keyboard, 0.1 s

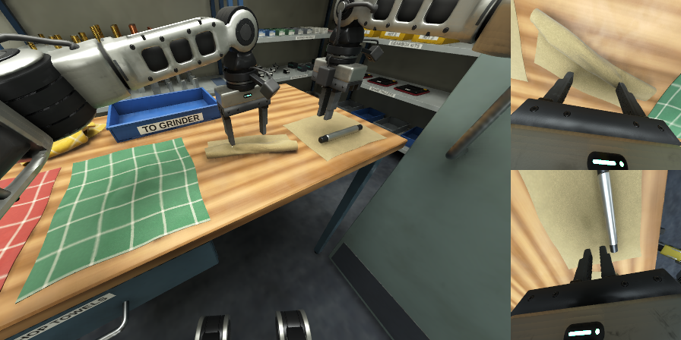R 190 203 445, 0 100 0, 46 0 -89, 15. L -20 232 384, 6 100 4, -89 7 -46, 79. Base. Head -3 43. Camera 1120, 0 68 73, 100 0 0

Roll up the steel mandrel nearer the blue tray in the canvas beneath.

L> r2
